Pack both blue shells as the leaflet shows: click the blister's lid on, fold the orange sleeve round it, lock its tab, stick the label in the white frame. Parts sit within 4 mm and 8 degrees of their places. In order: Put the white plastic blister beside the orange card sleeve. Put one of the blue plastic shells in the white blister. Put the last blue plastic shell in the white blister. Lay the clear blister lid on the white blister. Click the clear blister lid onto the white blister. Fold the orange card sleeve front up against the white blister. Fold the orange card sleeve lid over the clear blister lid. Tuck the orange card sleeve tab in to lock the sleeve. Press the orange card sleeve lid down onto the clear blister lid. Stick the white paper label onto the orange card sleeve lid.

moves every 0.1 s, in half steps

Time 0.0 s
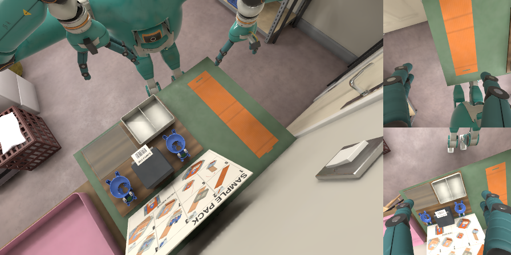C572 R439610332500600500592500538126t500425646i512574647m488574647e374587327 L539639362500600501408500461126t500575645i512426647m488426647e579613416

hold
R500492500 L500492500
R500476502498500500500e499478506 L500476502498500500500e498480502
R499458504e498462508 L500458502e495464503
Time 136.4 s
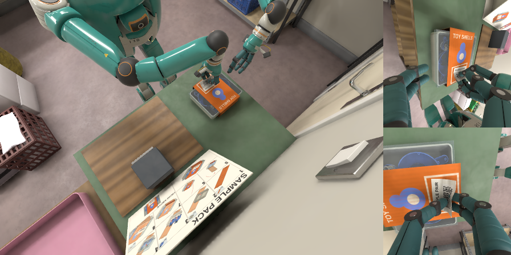C572 R516674360494600507438491578002t500492644i512511646m488512646e448625338 L544666367452577458442436450070t500544645i512457646m488457647e556621465

Rm500497500
R500500500502494500500
R500502500503490503500
R500504498503490503500i500500501
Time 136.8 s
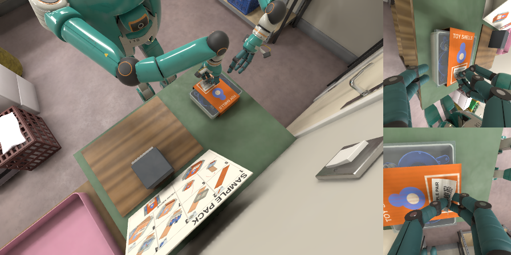C572 R516674360493599508435490575001t500493644i512512646m488509646e448625338 L544666367452577458442436450070t500544645i512457646m488457647e556621465

R500504498503492503500
R500504500t500499501
Ri500498500
hold
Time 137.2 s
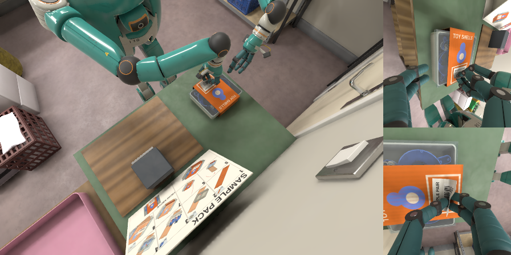C572 R516674360492599509432488573001t500493644i512513647m488510646e449624339 L544666367452577458442436450070t500544645i512457646m488457647e556621465

Ri500498499m500499499
Ri500498499
Rt500498501
R500506500500498500500i500498498
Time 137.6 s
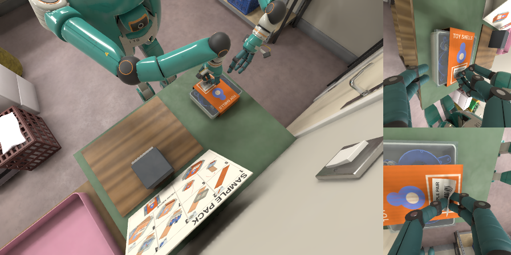C572 R516674360492599509432488573000t500493644i512512647m488509646e449624339 L544666367452577458442436450070t500544645i512457646m488457647e556621465

R500508500500496500500
R500510500i500497498
R500508500m500498500
Rt500497502
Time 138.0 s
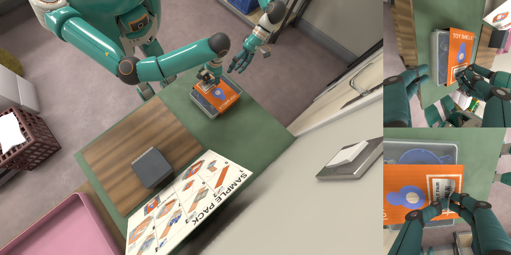C572 R516675359492599508431488571000t500494643i512512646m488510646e449624339 L544666367452577458442436450070t500544645i512457646m488457647e556621465

Rt500496502
Rm500497499
Ri500497499
Rt500498501i500505499m500505499
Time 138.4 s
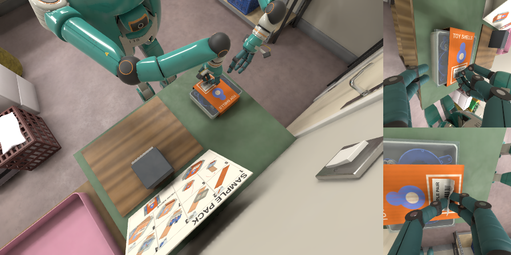C572 R516675360492599509431488571000t500494644i512512646m488510646e449625339 L544666367452577458442436450070t500544645i512457646m488457647e556621465

Rt500497502
Rt500496503
Ri500506500m500505499
Rt500495504i500508501m500505499
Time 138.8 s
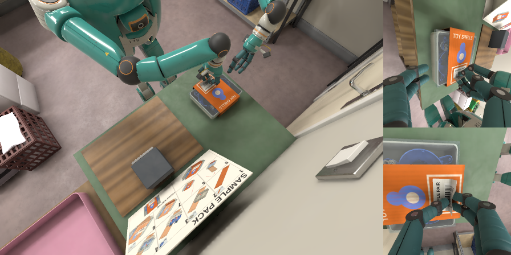C572 R516675359492599508431488571004t500495644i512516645m488515646e449624339 L544666367452577458442436450070t500544645i512457646m488457647e556621465

Rt500493504i500508501m500505499
Rt500491505i500508501m500505499
hold
hold
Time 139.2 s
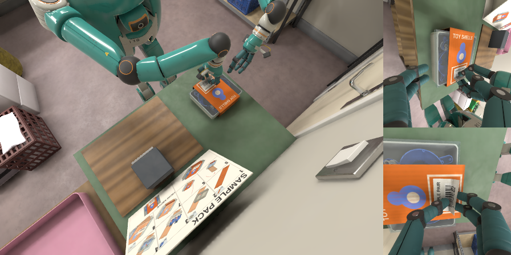C572 R517675359492599508431489571010t500495644i512526646m488519645e449624339 L544666367452577458442436450070t500544645i512457646m488457647e556621465

hold
Rt500497501i500511501m500508500
Rt500495502m500511502
Rt500494502i500511501m500511502
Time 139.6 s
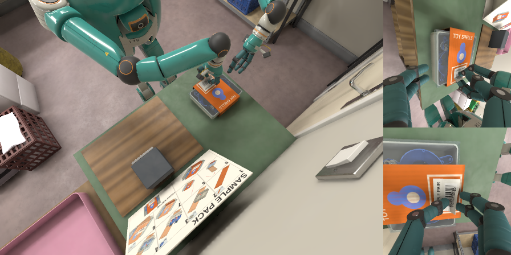C572 R517675359492599508431489572016t500496644i512534647m488524646e449624339 L544666367452577458442436450070t500544645i512457646m488457647e556621465

Rt500492504i500511501m500511502
Rt500491504i500511500m500511501
Rt500490504i500510499m500510500
Rt500490505i500507499m500508500
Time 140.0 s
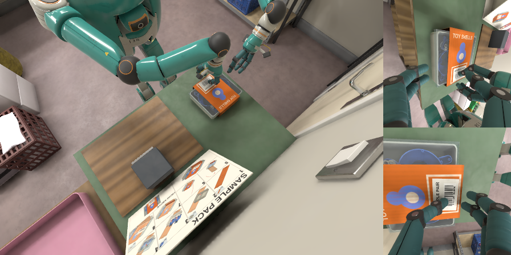C572 R516674360492599508431488571031t500494645i512546647m488537648e449624339 L544666367452577458442436450070t500544645i512457646m488457647e556621465

Rt500491504m500508499
Rm500508499
Rm500507499
Rt500492503m500507499
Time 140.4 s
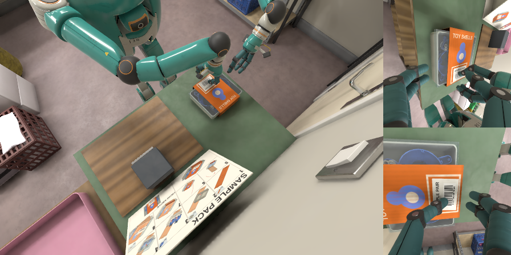C572 R516674360492599509431488571037t500493646i512550647m488546647e449624339 L544666367452577458442436450070t500544645i512457646m488457647e556621465

Rt500493503
R502508498t500488500i500497500m500495500
R500498500495502495500i500489500m500487501
R500486502490504490500i500489500
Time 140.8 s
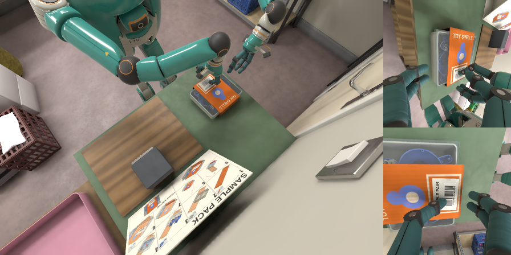C572 R516674360493599507431490572042t500487645i512547647m488544646e449624338 L544666367452577458442436450070t500544645i512457646m488457647e556621465

R500476502486506489500t500495500i500489500m500488500
R500476502486508489500i500488500m500488500
R503492503i500488500m500488500 L500500500
R505508503i500488500m500488500
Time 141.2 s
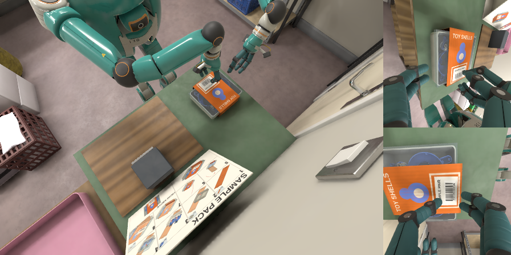C572 R517670360501600499434501575032t500482645i512533647m488529647e447623336 L544666367452577458442436450070t500544645i512457646m488457647e556621465

R506514501500500500500i500487500m500488500
R502514500i500488499m500494499
R500514500i500494499m500495499
R500514500t500501500i500499500m500499500
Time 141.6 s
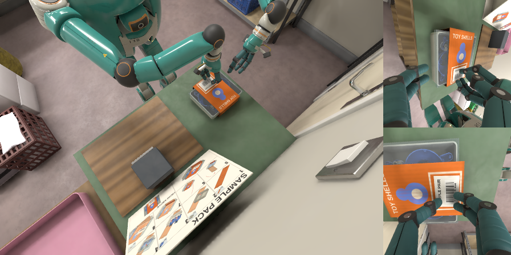C572 R517673360501600499434501575021t500482645i512520647m488520646e447625336 L544666367452577458442436450070t500544645i512457646m488457647e556621465

R500514500t500505498i500498499m500496499
R500514502t500500501i500498500m500498500
Rt500504499i500496499m500497499
Rt500508497i500493498m500494498
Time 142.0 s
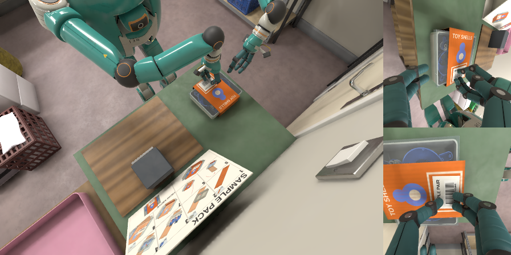C572 R517675360501600499434502575016t500484645i512518646m488517646e447625337 L544666367452577458442436450070t500544645i512457646m488457647e556621465

Rt500512495i500490497m500491497
Rt500508497i500493498m500494498
R500504498t500491504i500504503m500505503
R503506497505500505500t500488505i500508504m500509504
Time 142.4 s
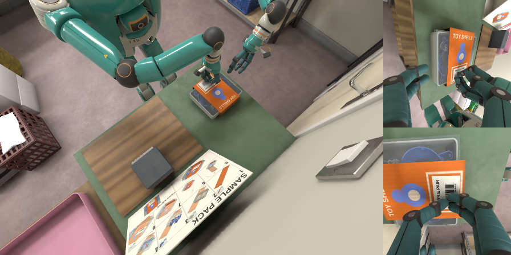C572 R517675360501600499434501575001t500492642i512511644m488510644e447626337 L544666367452577458442436450070t500544645i512457646m488457647e556621465

R503510495510500508500i500509504m500510504
R501512496508500508500t500490503i500509503m500509503
R500510498t500489503i500508503m500508503
R500500498t500488504i500507503m500507503
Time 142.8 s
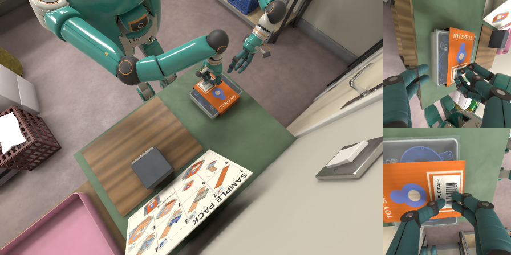C572 R518675360496600504434495575012t500487643i512517647m488517647e449625338 L544666367452577458442436450070t500544645i512457646m488457647e556621465

R498488498t500488504i500506502m500506502
R493480494t500490503i500503501
R486478489t500498501i500497499m500497499
R478486481t500504499i500496498m500495498
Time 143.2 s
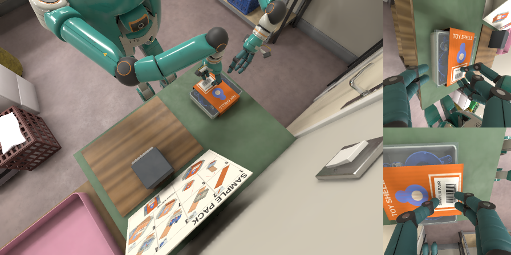C572 R516671359496600504434495575028t500476647i512521648m488522648e448623336 L544666367452577458442436450070t500544645i512457646m488457647e556621465

R473498475t500506498i500496498
R481510483e479498477
R492518492e489496487
R498520498500500500500e495502497
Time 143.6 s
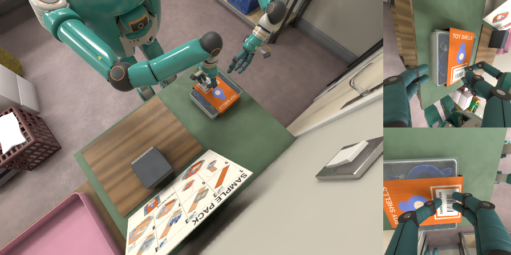C572 R512673355496600504434495575019t500482645i512518647m488517647e444623332 L544666367452577458442436450070t500544645i512457646m488457647e556621465

R500518500
R500516500
R500516502
R498516502t500499501
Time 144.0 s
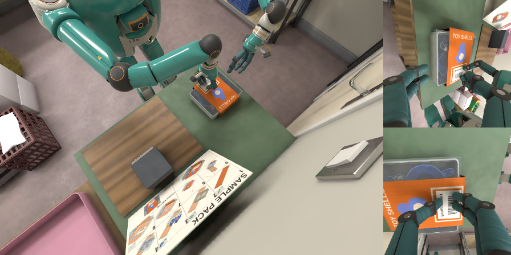C572 R513675355497600503434496575017t500483644i512518647m488517647e443624332 L544666367452577458442436450070t500544645i512457646m488457647e556621465

hold
Rt500498502
hold
R497516503502500502500t500497503
R497516503498500500500
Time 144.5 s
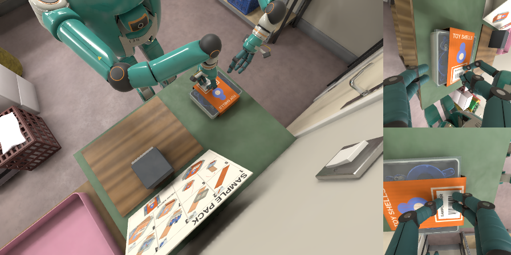C572 R513675355498600502434497575017t500484645i512518647m488517647e443624332 L544666367452577458442436450070t500544645i512457646m488457647e556621465

R497516505497500497500
R495516505495500495500t500496502
R497518505493500494500t500496502
R497518503493500496500t500496502
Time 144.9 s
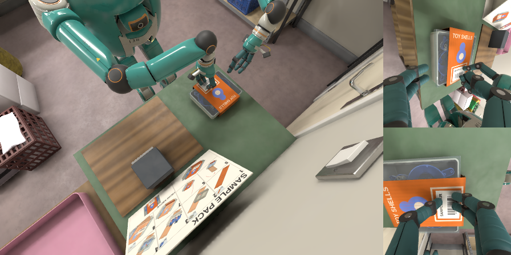C572 R512675355503600497434504575017t500482646i512516646m488516646e442624330 L544666367452577458442436450070t500544645i512457646m488457647e556621465

R498516502495500497500
R500516500t500497501
Ri500502502
Rm500503502
Ri500503502
R500514498t500494500i500507502m500508502 L502498500
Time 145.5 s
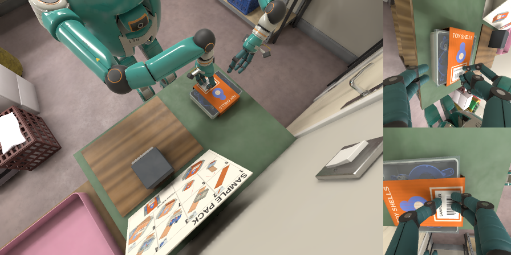C572 R512675356505600495434507575017t500481646i512515646m488515646e441624330 L544666367452577458442436450070t500544645i512457646m488457647e556621465

R500496498t500484499i500518502m500519501 L506488512
R498474498t500476499i500528502m500529501 L509476523
R490454498t500485499i500528500m500526500 L511468531
R477446493t500496499i500510499m500509499 L511466533
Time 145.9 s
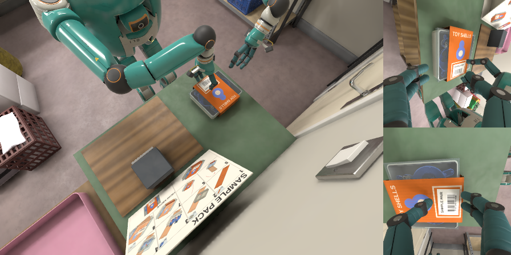C572 R511670355504600495434507575060t500461646i512538648m488539647e441622329 L546661371452577458442436450070t500544645i512457646m488457647e556618469

R453450483t500502500i500498499m500498500e466460461 L510470529
R434456475m500494500e446456449 L507476524
R423462470500500500500i500495500e434452446 L505484515
R423468470t500501500e433462452
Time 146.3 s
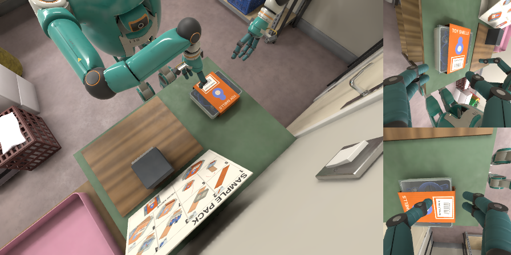C572 R498660350505600494434508575057t500463646i512537647m488537647e430613319 L547656377452577458442436450070t500544645i512457646m488457647e556614473

R438474476 L500502500
R458484484
R479492493
R492498498
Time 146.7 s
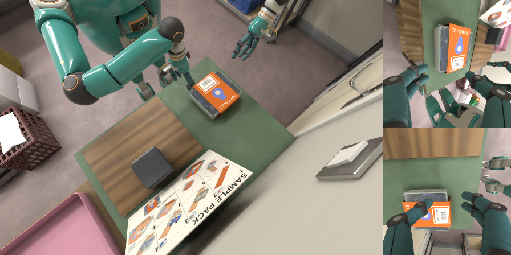C572 R489656347505600495434507575055t500463646i512536647m488536647e422610313 L547656376452577458442436450070t500544645i512457646m488457647e556614473

hold
hold
hold
hold
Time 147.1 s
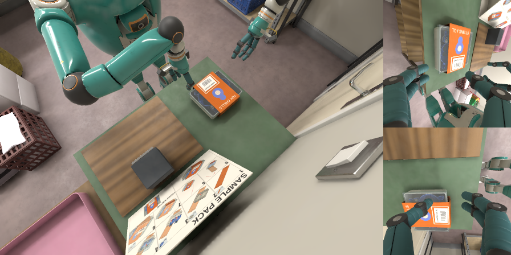C572 R488655346505600495434507575055t500463646i512536647m488536647e422610313 L547656377452577458442436450070t500544645i512457646m488457647e556614473

hold
hold
hold
hold
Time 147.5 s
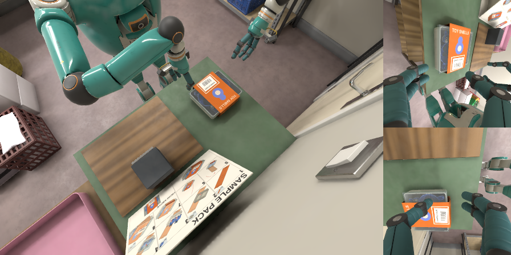C572 R488655346505600495434507575055t500463646i512536647m488536647e422610313 L547656377452577458442436450070t500544645i512457646m488457647e556614473

done
